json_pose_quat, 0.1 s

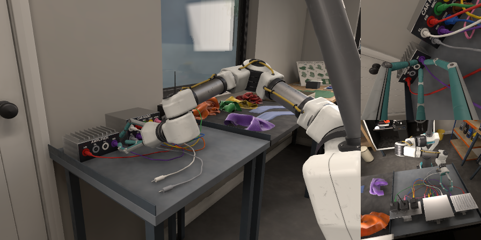R 794 34 56, 94 5 -34, -34 -2 -94, 21, tips 0 -17 199, 15 8 199, -15 8 199. Base. Camera 87 522 357, 64 -72 -26, -75 -66 0
{"arm": {"position": [0.794, 0.034, 0.056], "rotation": [0.417, -0.595, 0.561, -0.397], "gripper": 0.021, "thumb": [0.000, -0.017, 0.199], "index": [0.015, 0.008, 0.199], "middle": [-0.015, 0.008, 0.199]}, "base": [0.000, 0.000, 0.000]}

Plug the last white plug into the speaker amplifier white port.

{"arm": {"position": [0.770, 0.034, 0.077], "rotation": [0.424, -0.653, 0.526, -0.342], "thumb": [0.000, -0.016, 0.199], "middle": [-0.015, 0.009, 0.199]}}
